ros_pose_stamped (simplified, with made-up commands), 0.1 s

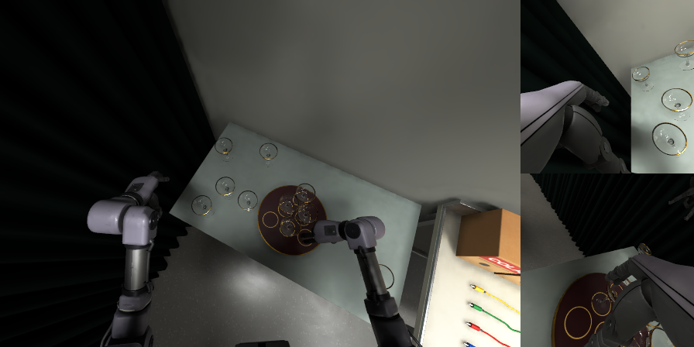R 259 -235 169, 0 0 -100, 3 100 0, 96, tips 15 -12 123, 26 103 125, 5 106 125, -11 40 66, -27 38 59. L 418 320 338, 0 0 -100, -100 0 0, 96, tips 15 12 123, 26 -105 124, 5 -106 125, -11 -40 66, -27 -37 60. Base. Head -3 69. Camera 216 -3 1011, 36 -2 -93, -5 -100 0
right_pose: {position: {x: 0.2590, y: -0.2347, z: 0.1687}, orientation: {x: 0.015, y: 1.000, z: -0.002, w: 0.002}}
right_gripper: {position: 0.0960}
right_thumb: {thumb_x: 0.0149, thumb_y: -0.0120, thumb_z: 0.1228}
right_index: {index_x: 0.0256, index_y: 0.1026, index_z: 0.1253}
right_middle: {middle_x: 0.0050, middle_y: 0.1059, middle_z: 0.1254}
right_ring: {ring_x: -0.0113, ring_y: 0.0402, ring_z: 0.0656}
right_little: {little_x: -0.0270, little_y: 0.0376, little_z: 0.0593}
left_pose: {position: {x: 0.4181, y: 0.3197, z: 0.3380}, orientation: {x: -0.707, y: 0.707, z: 0.001, w: 0.001}}
left_gripper: {position: 0.0960}
left_thumb: {thumb_x: 0.0150, thumb_y: 0.0123, thumb_z: 0.1230}
left_index: {index_x: 0.0259, index_y: -0.1055, index_z: 0.1244}
left_middle: {middle_x: 0.0050, middle_y: -0.1062, middle_z: 0.1253}
left_ring: {ring_x: -0.0113, ring_y: -0.0403, ring_z: 0.0662}
left_little: {little_x: -0.0269, little_y: -0.0372, little_z: 0.0597}
base: {forward: 0.0000, left: 0.0000, turn_left: 0.000}
head: {pan: -0.054, tilt: 1.199}

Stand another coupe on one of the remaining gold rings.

right_pose: {position: {x: 0.2309, y: -0.2807, z: 0.1682}, orientation: {x: -0.037, y: 0.999, z: 0.001, w: 0.002}}
right_thumb: {thumb_x: 0.0151, thumb_y: -0.0121, thumb_z: 0.1226}
right_index: {index_x: 0.0258, index_y: 0.1048, index_z: 0.1248}
right_middle: {middle_x: 0.0050, middle_y: 0.1055, middle_z: 0.1254}
right_ring: {ring_x: -0.0116, ring_y: 0.0406, ring_z: 0.0650}
right_little: {little_x: -0.0276, little_y: 0.0375, little_z: 0.0589}
left_pose: {position: {x: 0.4182, y: 0.3198, z: 0.3381}, orientation: {x: -0.707, y: 0.707, z: 0.001, w: 0.002}}
left_thumb: {thumb_x: 0.0150, thumb_y: 0.0120, thumb_z: 0.1231}
left_ring: {ring_x: -0.0111, ring_y: -0.0400, ring_z: 0.0663}
left_little: {little_x: -0.0267, little_y: -0.0372, little_z: 0.0599}
head: {pan: -0.055, tilt: 1.199}
